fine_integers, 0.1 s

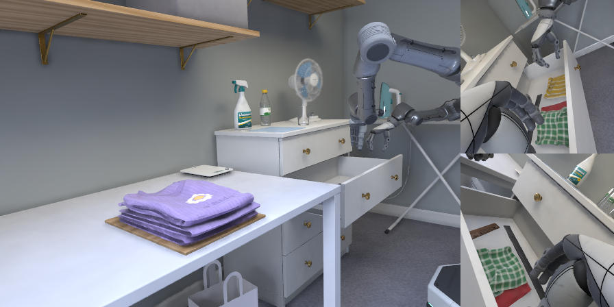R 585 -171 244, 9 6 -99, 83 55 11, 41, tips 14 22 134, 25 79 136, 7 79 135, -11 80 132. L 554 153 305, 4 -8 -100, -44 89 -9, 43, tips 14 -21 134, 25 -80 135, 6 -81 136, -12 -80 132. Base. Camera -28 1672 539, 66 -73 -16, -75 -66 -5
58483,-17149,24382,14620,27168,1476,4068,1393,2225,13399,2516,7885,13573,677,7942,13545,-1131,7982,13160,55440,15280,30493,-7079,30334,-1390,4291,1374,-2112,13403,2518,-7982,13534,642,-8064,13569,-1183,-8034,13161,0,0,0

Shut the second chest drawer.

57262,-16640,23975,14905,26550,2253,3011,1483,2768,13400,2516,7285,13573,678,7508,13546,-1132,7446,13160,55409,15197,30541,-7063,30323,-1421,4310,1353,-2093,13402,2515,-7987,13532,638,-7993,13565,-1180,-8000,13156,2,2,1
